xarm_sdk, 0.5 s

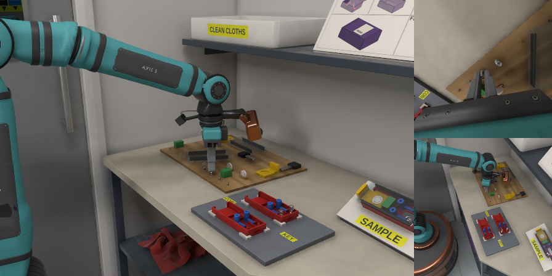R 596 -57 37, 0 0 -100, 51 86 0, 9. Camera -48 -973 482, 54 78 -31, 82 -57 -2
arm.set_servo_cartesian([595.6, -57.2, 36.8, -179.8, -0.1, 149.0])
arm.set_gripper_position(71)

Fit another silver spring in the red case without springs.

arm.set_servo_cartesian([589.8, -76.1, 74.7, -179.9, 0.0, 149.0])
arm.set_gripper_position(58)
